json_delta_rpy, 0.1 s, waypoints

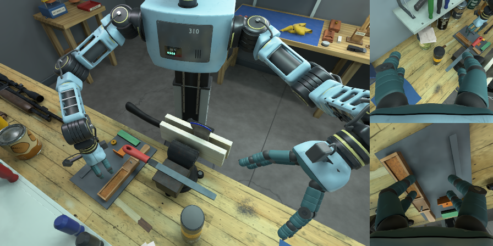R 505 -242 70, 1 0 -100, -65 -76 0, 60, tips 19 -37 131, 19 39 131, -19 41 131, -19 -40 131. L 623 263 388, 36 -65 -67, -87 -49 0, 112, tips 19 66 131, 19 -66 131, -19 -66 131, -19 66 131. Base. Camera 782 142 753, -62 -13 -77, -20 98 0

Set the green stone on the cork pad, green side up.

{"right": {"position": {"x": -22.1, "y": -24.3, "z": 0.9}, "rotation": {"roll": 0.0, "pitch": 0.1, "yaw": -12.0}, "grip": 0.42, "thumb": {"thumb_x": 0.0, "thumb_y": 6.5, "thumb_z": 0.1}, "index": {"index_x": 0.0, "index_y": -8.4, "index_z": 0.1}, "middle": {"middle_x": 0.0, "middle_y": -8.1, "middle_z": 0.1}, "ring": {"ring_x": 0.0, "ring_y": 8.0, "ring_z": 0.0}}, "left": {"position": {"x": 0.2, "y": 0.4, "z": -0.3}, "rotation": {"roll": -0.2, "pitch": -0.2, "yaw": 0.1}, "middle": {"middle_x": 0.0, "middle_y": -0.1, "middle_z": 0.0}, "ring": {"ring_x": 0.0, "ring_y": 0.1, "ring_z": 0.0}}, "base": {"forward": 0.3, "left": -0.5, "turn_left": 0.0}}
